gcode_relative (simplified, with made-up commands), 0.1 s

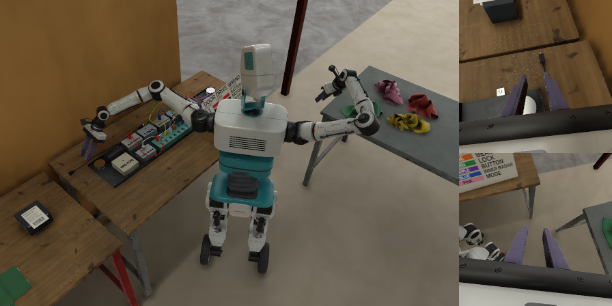R 369 -354 337, 41 29 -87, 57 -82 -1, 31. L -42 846 91, -46 37 -81, 58 81 5, 35. Base. Camera -1242 -21 1496, 69 6 -72, 13 -99 5

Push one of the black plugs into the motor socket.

T2 G91 G1 X-6.8 Y10.0 Z-9.6 A0.5 B2.4 C-3.1 S34.9
